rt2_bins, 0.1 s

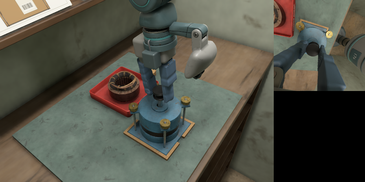R 481 -231 159, -13 6 -99, -91 39 15, 35. Camera 412 180 545, 25 -71 -66, -96 -28 -6

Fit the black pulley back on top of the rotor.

0 128 128 127 125 121 128 183
